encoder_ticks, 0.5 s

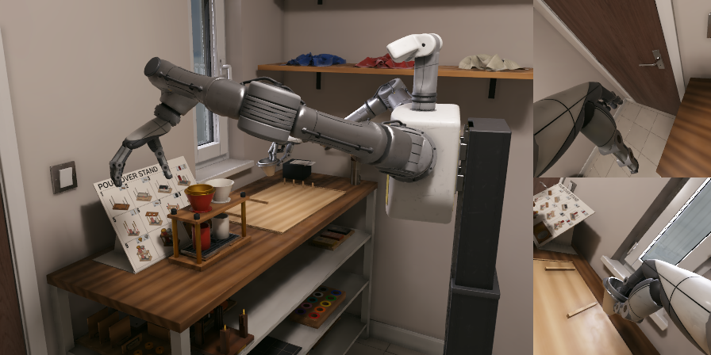R joints 57 94 -91 92 34 12 59, 660 -564 1033, 35 11 -93, 88 30 37, 0, tips 17 41 134, 26 55 135, 7 57 135, -11 46 60. L joints 97 77 -81 86 -107 87 -107, 676 408 1229, 0 0 -100, -71 -71 0, 104, tips 9 10 133, 25 -112 135, 7 -113 135, -11 -113 131. Torso joints 783. Base. Camera -7 1433 1564, 32 -91 -27, -94 -33 -1
2691,3123,1017,3091,2438,2180,2720,0,17,41,134,26,55,135,7,57,135,-11,46,60,3155,2929,1129,3021,828,3035,827,104,9,10,133,25,-112,135,7,-113,135,-11,-113,131,783,0,0,2048

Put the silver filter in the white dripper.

2905,3099,848,3144,2246,2247,2878,0,16,56,128,23,46,132,6,50,131,-11,46,60,3155,2930,1129,3021,828,3035,826,104,9,10,133,25,-112,135,7,-113,135,-11,-113,131,783,0,0,2048
